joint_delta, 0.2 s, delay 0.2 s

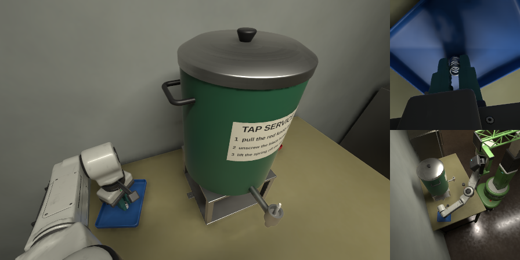R joints -53 72 95 41 -82 -73 -36, 885 285 30, 0 0 -100, 72 -70 0, 14. Torso joints 455. Base. Head -20 40. Camera 522 166 606, 72 -26 -64, -34 -94 0

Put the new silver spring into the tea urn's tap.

R484520493540502475479496 B500500500
